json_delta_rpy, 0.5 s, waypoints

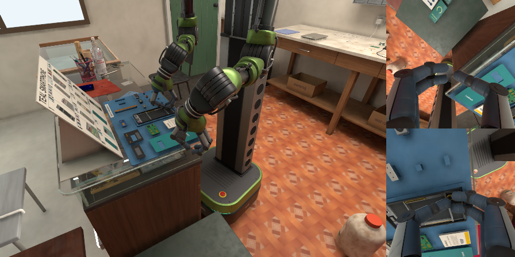R 392 -41 14, 0 2 -100, -93 37 1, 0, tips 0 -8 130, 12 10 131, -12 6 130. L 534 286 57, 0 0 -100, 41 -91 0, 8, tips 0 13 129, 12 -12 131, -12 -11 131. Base. Camera 862 657 501, -54 -60 -59, -73 69 -3

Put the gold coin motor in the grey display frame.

{"right": {"position": {"x": 0.0, "y": -0.3, "z": -0.6}, "grip": 0.08, "thumb": {"thumb_x": 0.0, "thumb_y": -4.9, "thumb_z": -0.4}, "index": {"index_x": 0.0, "index_y": 6.9, "index_z": 1.4}, "middle": {"middle_x": 0.0, "middle_y": 4.0, "middle_z": 0.0}}, "left": {"position": {"x": 0.2, "y": 0.1, "z": -0.1}, "thumb": {"thumb_x": 0.0, "thumb_y": 0.0, "thumb_z": -0.1}, "index": {"index_x": 0.0, "index_y": 0.3, "index_z": -0.2}, "middle": {"middle_x": 0.0, "middle_y": -0.3, "middle_z": 0.2}}, "base": {"forward": 0.2, "left": -0.1, "turn_left": 0.0}}
